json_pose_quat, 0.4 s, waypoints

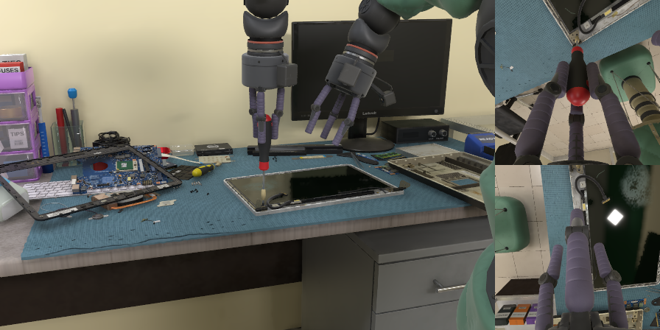R 702 51 150, 1 42 -91, 86 47 23, 51. L 696 173 160, 8 0 -100, 1 -100 0, 25. Camera -185 429 364, 93 -24 -28, -25 -97 -2
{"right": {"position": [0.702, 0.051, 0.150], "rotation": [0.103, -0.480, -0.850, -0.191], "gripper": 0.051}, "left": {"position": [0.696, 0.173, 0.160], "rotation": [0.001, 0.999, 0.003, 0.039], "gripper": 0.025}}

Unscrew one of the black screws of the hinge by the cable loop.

{"right": {"position": [0.701, 0.050, 0.150]}, "left": {"position": [0.696, 0.172, 0.150], "rotation": [0.009, 0.987, 0.156, 0.039], "gripper": 0.000}}
